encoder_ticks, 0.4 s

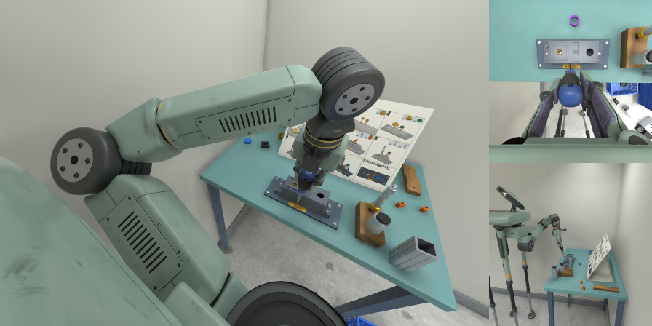R joints -87 109 51 131 60 96 -55, 540 61 177, 23 1 -97, 1 -100 0, 31. Torso joints 601. Base. Camera 225 45 486, 62 40 -68, 54 -84 0
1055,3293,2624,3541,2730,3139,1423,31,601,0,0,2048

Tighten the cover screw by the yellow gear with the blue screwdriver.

1064,3325,2630,3498,2702,3168,1322,0,600,0,0,2048
